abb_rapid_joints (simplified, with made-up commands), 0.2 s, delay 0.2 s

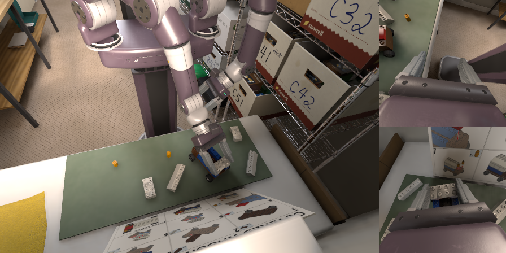R joints -36 43 50 68 23 -35 171, 536 97 84, 75 27 -61, 34 -94 0, 62. L joints 23 8 80 92 68 47 0, 264 114 95, 2 -73 -69, -100 -3 0, 81. Torso joints 850. Base. Camera 772 -114 645, -58 22 -79, 30 95 5
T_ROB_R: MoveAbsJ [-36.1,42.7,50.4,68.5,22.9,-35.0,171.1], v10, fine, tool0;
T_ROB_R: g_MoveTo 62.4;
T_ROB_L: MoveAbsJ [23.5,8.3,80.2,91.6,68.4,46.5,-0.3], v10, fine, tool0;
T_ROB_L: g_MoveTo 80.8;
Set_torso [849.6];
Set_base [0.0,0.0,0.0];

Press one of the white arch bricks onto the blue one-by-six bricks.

T_ROB_R: MoveAbsJ [-36.0,42.6,50.3,68.5,22.7,-34.4,171.2], v20, fine, tool0;
T_ROB_R: g_MoveTo 52.5;
T_ROB_L: MoveAbsJ [23.5,8.3,80.2,91.7,68.3,46.5,-0.2], v10, fine, tool0;
Set_base [0.0,-0.1,0.0];
